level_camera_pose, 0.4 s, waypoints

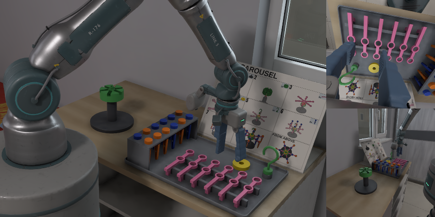R 203 713 1193, -1 100 0, -70 -1 71, 62. Base. Camera 835, 2 44 90, 100 -3 0
R551678548499600500430499571062 B500500500

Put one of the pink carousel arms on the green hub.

R567692529499600500422499562062
